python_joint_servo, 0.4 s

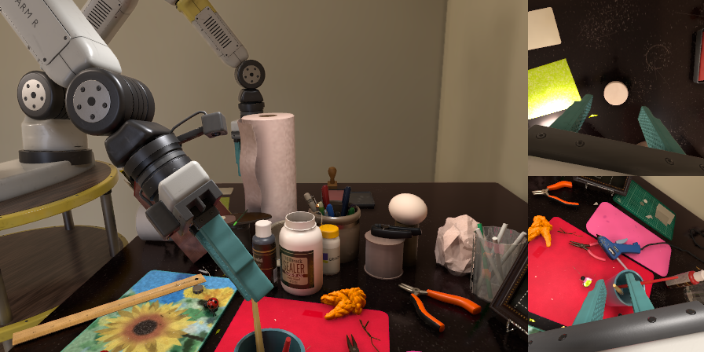R joints -1 43 -10 96 -22 -1 -34, 801 -226 146, 65 -3 -76, 56 -65 51, 34. L joints 5 36 -25 106 10 36 53, 546 362 103, 0 0 -100, 100 -7 0, 76. Camera 963 -561 376, -38 89 -27, 92 38 -5
right.servo_j([-0.011, 0.756, -0.169, 1.682, -0.379, -0.013, -0.590])
right.gripper.move(0.034)
left.servo_j([0.086, 0.625, -0.428, 1.858, 0.175, 0.633, 0.927])
left.gripper.move(0.076)

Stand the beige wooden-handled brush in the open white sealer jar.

right.servo_j([-0.023, 0.761, -0.186, 1.686, -0.373, -0.031, -0.585])
right.gripper.move(0.002)
left.servo_j([0.072, 0.604, -0.439, 1.853, 0.163, 0.665, 0.938])
